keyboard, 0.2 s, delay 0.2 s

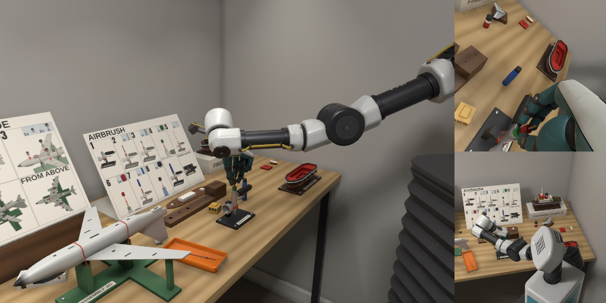R 22 396 939, 0 100 0, 54 0 84, 9, tips 15 34 125, 24 58 125, 6 59 125, -10 43 56, -22 42 51. Base. Camera 538, 0 31 95, 100 0 0

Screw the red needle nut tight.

> d1 s1 q11 z9 index -1 -1 0 middle 0 -2 0 little 0 0 3
